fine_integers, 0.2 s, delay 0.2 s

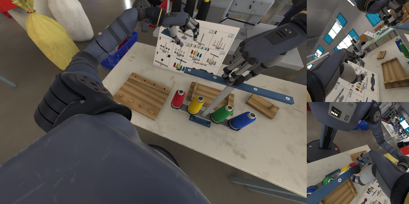R 438 20 312, 2 2 -100, -80 60 0, 42, tips 15 19 124, 24 75 125, 6 75 125, -10 40 66, -21 39 59. L 546 270 278, 36 -49 -79, -45 65 -61, 44, tips 15 -17 125, 24 -77 125, 6 -76 125, -10 -40 66, -22 -39 60. Base. Head 44 60. Camera 98 47 561, 36 35 -87, 70 -72 0
43848,1999,31154,-13962,27889,99,4154,1513,1852,12427,2381,7504,12546,575,7506,12520,-963,4021,6615,-2118,3866,5928,54583,26967,27784,-8361,26644,-8961,4431,1471,-1700,12459,2368,-7671,12518,635,-7590,12515,-981,-4006,6607,-2165,-3902,5973,0,0,0,7688,10483

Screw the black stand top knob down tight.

43863,1919,31170,-13804,27968,56,3181,1513,2352,12427,2381,7004,12546,675,7006,12520,-969,4018,6595,-2098,3868,5933,54568,26916,27822,-8357,26644,-8962,4440,1484,-1659,12460,2362,-7709,12559,632,-7595,12511,-985,-4006,6581,-2146,-3904,5983,5,0,3,7667,10474
